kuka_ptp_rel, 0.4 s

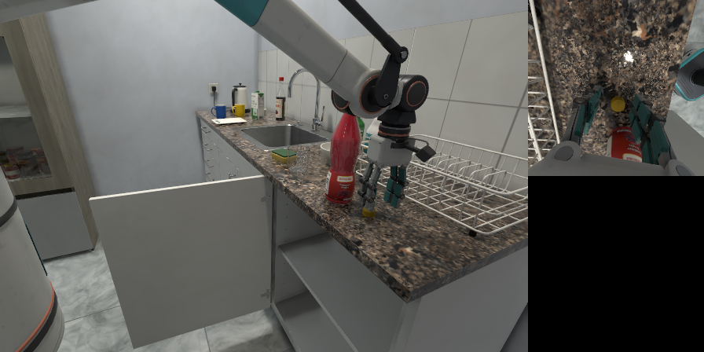R joints 50 74 121 0 90 -84, 570 -640 964, 0 0 -100, -57 82 0, 60. Torso joints 296. Camera -54 -575 1259, 86 34 -39, 37 -93 0

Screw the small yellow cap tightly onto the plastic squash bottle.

PTP_REL {A1 -0.02, A2 0.40, A3 0.02, A4 0.00, A5 0.01, A6 0.02}
